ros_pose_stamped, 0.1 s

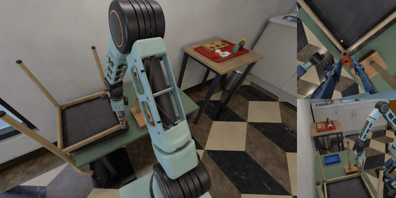R 470 64 156, -1 -1 -100, 94 -33 -1, 34. Base. Camera -7 103 795, 63 -28 -72, -41 -91 0
pose: {position: {x: 0.4699, y: 0.0642, z: 0.1561}, orientation: {x: 0.815, y: 0.579, z: -0.005, w: 0.000}}
gripper: {position: 0.0341}
base: {forward: 0.0000, left: 0.0000, turn_left: 0.000}

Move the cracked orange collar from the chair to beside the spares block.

pose: {position: {x: 0.4681, y: 0.0554, z: 0.1557}, orientation: {x: 0.859, y: 0.513, z: -0.005, w: 0.000}}
gripper: {position: 0.0300}
base: {forward: -0.0001, left: 0.0000, turn_left: 0.000}
